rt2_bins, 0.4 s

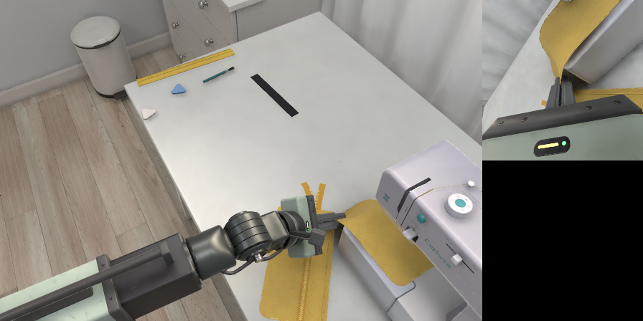R 16 -824 46, 3 -82 -57, -81 31 -50, 2. Camera -279 -494 805, 56 -24 -79, -47 -88 -6

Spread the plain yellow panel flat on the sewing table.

0 164 128 145 111 82 125 255
